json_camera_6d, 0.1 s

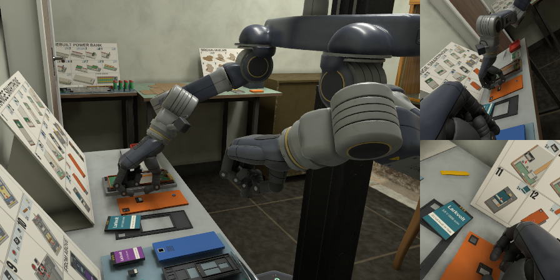R -164 130 786, 3 98 18, -93 10 -37, 10, tips 18 29 106, 17 65 108, 7 43 74, -10 40 66, -22 40 58. L 57 84 554, -26 82 52, 61 55 -56, 0, tips 21 -44 80, 18 -47 124, 6 -44 75, -10 -40 66, -22 -39 60. Base. Camera 380, 3 -95 -30
{"right": {"position": [-0.164, 0.130, 0.786], "rotation": [0.377, 0.153, -0.914, -0.926, 0.096, -0.365], "gripper": 0.010, "thumb": [0.018, 0.029, 0.106], "index": [0.017, 0.065, 0.108], "middle": [0.007, 0.043, 0.074], "ring": [-0.010, 0.040, 0.066], "little": [-0.022, 0.040, 0.058]}, "left": {"position": [0.057, 0.084, 0.554], "rotation": [0.745, -0.172, 0.644, 0.614, 0.552, -0.563], "gripper": 0.000, "thumb": [0.021, -0.044, 0.080], "index": [0.018, -0.047, 0.124], "middle": [0.006, -0.044, 0.075], "ring": [-0.010, -0.040, 0.066], "little": [-0.022, -0.039, 0.060]}, "base": [0.000, 0.000, 0.000]}

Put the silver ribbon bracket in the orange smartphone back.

{"right": {"position": [-0.161, 0.114, 0.795], "rotation": [0.507, 0.138, -0.851, -0.860, 0.140, -0.490], "gripper": 0.011, "thumb": [0.018, 0.029, 0.106], "index": [0.017, 0.065, 0.108], "middle": [0.007, 0.044, 0.073], "ring": [-0.010, 0.040, 0.066], "little": [-0.022, 0.040, 0.058]}, "left": {"position": [0.057, 0.084, 0.554], "rotation": [0.745, -0.172, 0.644, 0.614, 0.552, -0.564], "gripper": 0.000, "thumb": [0.021, -0.044, 0.081], "index": [0.018, -0.048, 0.125], "middle": [0.006, -0.044, 0.075], "ring": [-0.010, -0.039, 0.067], "little": [-0.023, -0.038, 0.060]}, "base": [0.000, 0.000, 0.000]}
